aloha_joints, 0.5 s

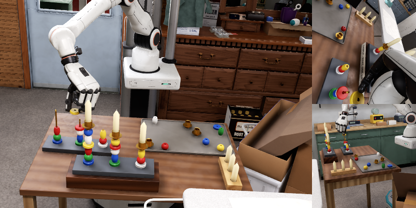R joints 36 39 74 13 77 -135, 660 -309 184, 10 -20 -97, 51 85 -12, 28, tips 17 13 177, 27 62 166, 9 62 105, -14 57 94, -30 55 84. Torso joints 536. Camera 1935 -219 874, -88 14 -45, 12 99 8
[0.629, 0.673, 1.285, 0.226, 1.338, -2.362, 0.20, 0.017, 0.013, 0.177, 0.027, 0.062, 0.166, 0.009, 0.062, 0.105, -0.014, 0.057, 0.094, -0.030, 0.055, 0.084, 0.536]

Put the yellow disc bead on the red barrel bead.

[0.695, 0.757, 1.114, 0.160, 1.456, -2.398, 0.09, 0.019, 0.023, 0.177, 0.028, 0.056, 0.163, 0.009, 0.062, 0.105, -0.014, 0.057, 0.094, -0.030, 0.056, 0.085, 0.536]
